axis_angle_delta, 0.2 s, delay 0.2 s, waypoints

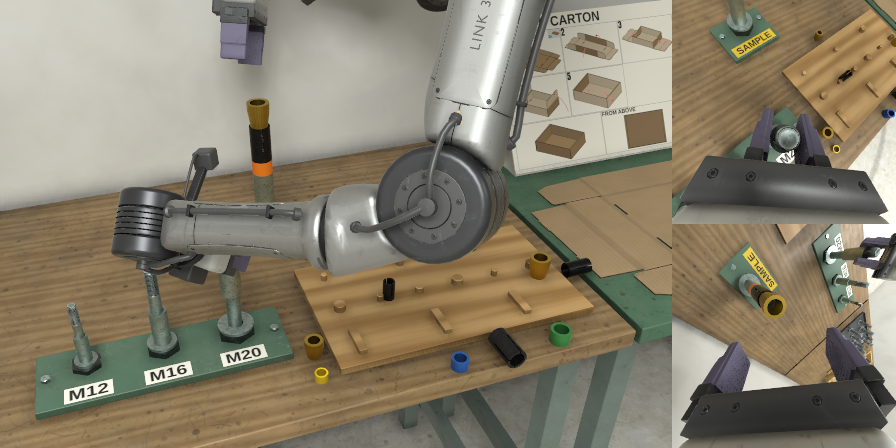R 480 -1 301, -8 41 -91, -25 87 41, 94. L 353 283 144, -8 -74 -67, -99 11 0, 28. Base. Camera -68 915 672, 33 -77 -55, -92 -39 -1

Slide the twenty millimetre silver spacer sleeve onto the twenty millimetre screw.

right position: 0.0 -0.1 0.0
left position: -0.1 0.0 -5.3; rotation: 0.97 -0.05 0.24 0.3; gripper: 4.0
base: 0.0 0.0 0.0
